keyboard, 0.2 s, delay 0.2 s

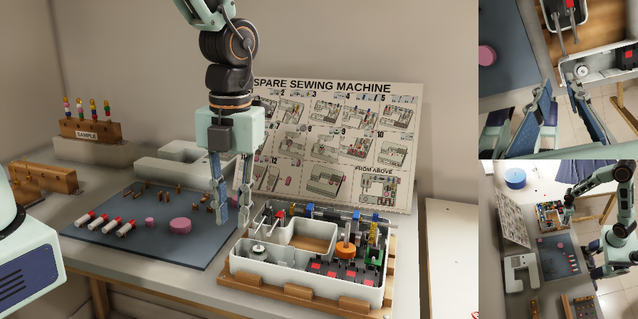R -18 334 593, -1 100 -1, 93 0 -37, 26. Base. Camera 449, -1 37 93, 100 2 0

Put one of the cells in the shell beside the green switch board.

> a38 f5 w20 x5
